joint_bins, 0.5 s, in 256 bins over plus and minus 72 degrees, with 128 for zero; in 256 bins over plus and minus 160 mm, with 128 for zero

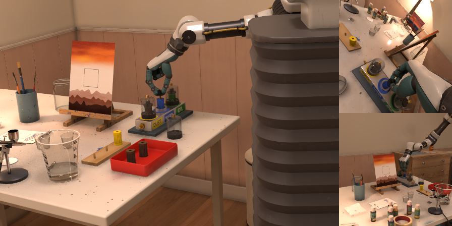R joints -6 39 93 32 -49 9, 422 -457 845, 0 0 -100, 100 -9 0, 7, tips 14 36 124, 24 60 126, 6 56 124, -10 43 56, -22 42 51. Torso joints 446. Base. Camera 205 1306 1338, 10 -95 -31, -99 -9 -6

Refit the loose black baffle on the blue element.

129 126 125 128 130 125 0 128 130 126 128 127 128 128 127 127 128 128 128 128 128 128 128 128 128 128
